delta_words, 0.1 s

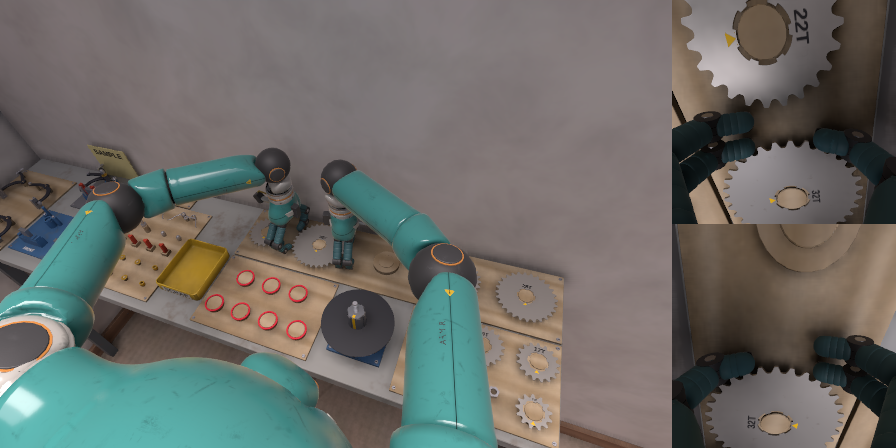R -47 744 571, 0 100 -1, -19 -1 -98, 44, tips 0 -31 130, 12 30 131, -12 30 130. L -184 744 626, -1 100 -1, 54 1 84, 44, tips 0 31 129, 12 -30 130, -12 -30 130. Base. Camera 749, -8 74 66, 99 10 0

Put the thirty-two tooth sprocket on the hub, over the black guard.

R left 3 up 1 away 1 tipaway 0 close 1t500500500i500500500m500500500 L right 3t500499500i500501500m500501500
